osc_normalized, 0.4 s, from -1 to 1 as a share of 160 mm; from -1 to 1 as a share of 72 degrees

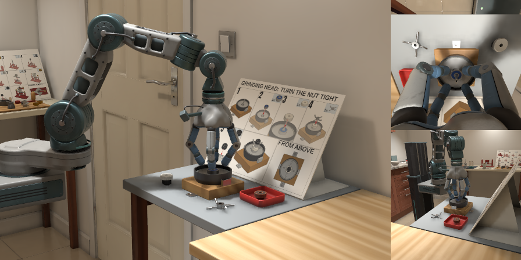R 465 -388 88, 0 0 -100, 65 76 0, 45, tips 0 -32 157, 32 0 157, 0 32 158, -31 0 157. Base. Camera -410 -1645 523, 53 82 -22, 84 -54 0

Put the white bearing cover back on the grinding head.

[-0.079, 0.112, 0.245, 0.000, 0.000, 0.000, 0.39, 0.000, 0.000, 0.000, -0.012, 0.000, -0.001, 0.000, -0.006, -0.002, 0.000, 0.000, 0.000, 0.000, 0.000, 0.000]
